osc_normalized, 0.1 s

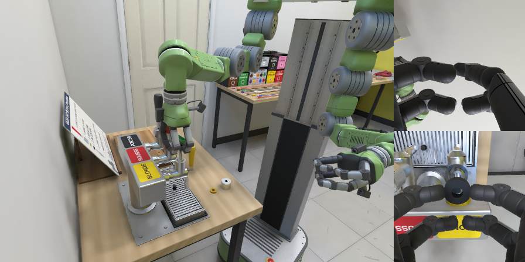R 657 -73 265, 0 0 -100, 29 96 0, 22, tips 19 -20 130, 18 17 130, -18 10 127, -18 -9 128. L 522 282 293, 92 -36 -16, 40 85 35, 0, tips 0 0 147, 18 -11 108, -18 -11 108, -18 11 108. Base. Camera 1010 352 605, -64 -62 -45, -71 70 4

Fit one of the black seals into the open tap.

[0.000, 0.000, 0.000, 0.000, 0.000, 0.000, 0.63, 0.000, -0.033, 0.011, 0.000, 0.049, 0.017, 0.000, 0.011, 0.001, 0.000, 0.000, 0.000, 0.000, 0.000, 0.000, 0.000, 0.000, 0.000, 1.00, 0.000, 0.000, 0.000, 0.000, 0.000, 0.000, 0.000, 0.000, 0.000, 0.000, 0.000, 0.000, 0.000, 0.000, 0.000]
